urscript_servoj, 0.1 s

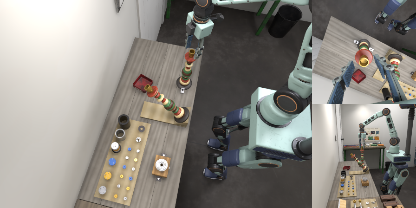R joints 37 14 11 108 -3 57 113, 419 -196 299, 1 1 -100, -67 74 0, 60. Torso joints 402. Base. Camera 443 466 1077, 9 -42 -91, -97 -23 1
servoj([0.6405, 0.2504, 0.1945, 1.8908, -0.0469, 1.0025, 1.9804])
rq_move(144)
set_torso([0.402])
set_base([0.000, 0.000, 0.0000])

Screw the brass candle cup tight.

servoj([0.6404, 0.2202, 0.1906, 1.8499, -0.0379, 1.0733, 1.9704])
